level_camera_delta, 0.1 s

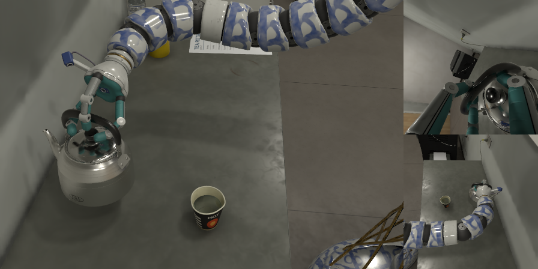R -225 510 559, -31 23 -92, 9 97 21, 40, tips 0 13 132, 28 21 146, -26 24 146. Camera 1529, 0 69 72, 100 0 0

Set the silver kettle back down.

R476537506502501500508t500503497i507496501m492495501
